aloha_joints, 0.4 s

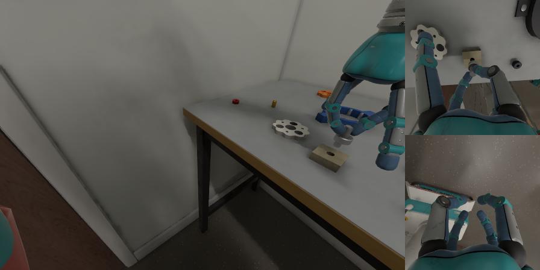R joints -11 51 -101 76 -40 -33 -24, -154 -410 451, -2 0 -100, -89 45 1, 30, tips 0 -22 123, 21 0 123, 0 22 123, -21 0 123. L joints 95 18 -83 78 -85 81 8, 447 -29 892, 0 0 -100, 34 -94 0, 4, tips 0 9 123, 83 0 118, 0 -8 123, -81 0 119. Torso joints 406. Base. Head 34 34. Camera 150 50 1016, 68 47 -57, 56 -83 0
[1.651, 0.310, -1.450, 1.360, -1.490, 1.409, 0.139, 0.03, 0.000, 0.009, 0.123, 0.083, 0.000, 0.118, 0.000, -0.008, 0.123, -0.081, 0.000, 0.119, -0.200, 0.897, -1.766, 1.333, -0.705, -0.584, -0.422, 0.24, 0.000, -0.022, 0.123, 0.021, 0.000, 0.123, 0.000, 0.022, 0.123, -0.021, 0.000, 0.123, 0.406, 0.000, 0.000, 0.000, 0.600, 0.601]

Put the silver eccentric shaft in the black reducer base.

[1.774, 0.391, -1.345, 1.531, -1.381, 1.523, 0.136, 0.00, 0.000, -0.003, 0.115, 0.081, 0.000, 0.120, 0.000, 0.010, 0.110, -0.076, 0.000, 0.122, -0.200, 0.897, -1.766, 1.333, -0.705, -0.584, -0.421, 0.24, 0.000, -0.022, 0.123, 0.021, 0.000, 0.123, 0.000, 0.021, 0.124, -0.021, 0.000, 0.123, 0.406, 0.000, 0.000, 0.000, 0.598, 0.601]
